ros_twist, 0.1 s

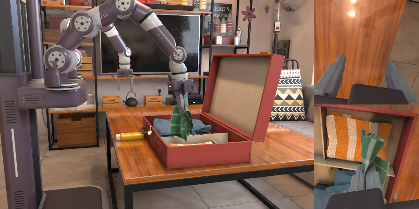R 527 -274 204, 13 -2 -99, -95 -28 -12, 6. L 376 399 217, 0 -1 -100, -100 2 0, 70. Base. Camera 171 -1273 423, 24 95 -18, 97 -24 0

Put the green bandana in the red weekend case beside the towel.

right_twist: {linear: {x: 0.100, y: -0.024, z: -0.050}, angular: {x: 0.03, y: -0.21, z: -0.36}}
right_gripper: {position: 0.003}
left_twist: {linear: {x: 0.000, y: 0.000, z: 0.000}, angular: {x: 0.00, y: 0.00, z: 0.00}}
left_gripper: {position: 0.070}
cmd_vel: {linear: {x: 0.000, y: 0.000}, angular: {z: 0.00}}
